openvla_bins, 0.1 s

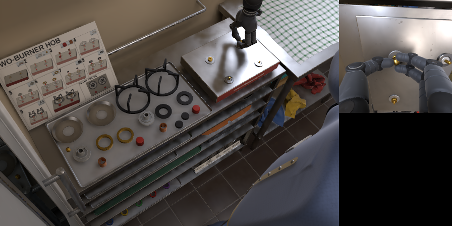R 327 -328 1573, -4 53 85, 54 72 -42, 2, tips 0 -15 158, 15 10 160, -15 9 159. Base. Camera 1229, 4 -53 -85

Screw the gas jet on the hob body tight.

129 128 128 128 148 160 0 128 128 128 128 128 128 128 128 128 128 128 128
